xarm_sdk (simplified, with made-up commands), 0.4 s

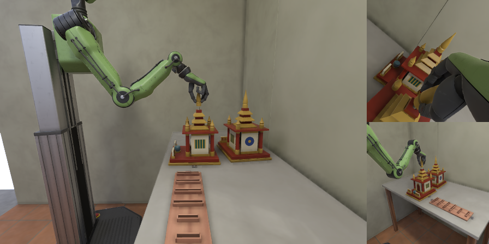R 596 -182 300, 4 -1 -100, 100 -9 4, 16, tips 14 31 123, 23 63 125, 6 62 125, -10 43 56. Base. Camera 353 -984 354, 20 96 -19, 98 -21 -3
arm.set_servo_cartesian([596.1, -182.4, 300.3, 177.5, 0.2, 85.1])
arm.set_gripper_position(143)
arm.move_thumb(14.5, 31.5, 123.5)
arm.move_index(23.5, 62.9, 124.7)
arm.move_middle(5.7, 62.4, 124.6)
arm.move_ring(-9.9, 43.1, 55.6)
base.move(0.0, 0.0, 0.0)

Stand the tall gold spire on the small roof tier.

arm.set_servo_cartesian([596.2, -182.5, 292.7, 177.6, 0.4, 85.4])
arm.set_gripper_position(12)
arm.move_thumb(16.0, 42.4, 120.2)
arm.move_index(22.6, 56.9, 122.9)
arm.move_middle(5.6, 57.2, 122.6)
arm.move_ring(-9.9, 43.2, 55.5)
base.move(-0.2, 0.0, 0.0)
